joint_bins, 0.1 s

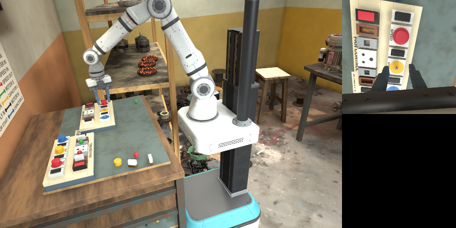R joints 17 20 106 -1 55 62, 530 -143 107, -1 -1 -100, -98 -20 1, 41. Torso joints 434. Base. Camera 485 962 566, -23 -85 -47, -95 30 -7

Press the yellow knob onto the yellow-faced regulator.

116 125 132 127 126 121 95 128 128 128 128
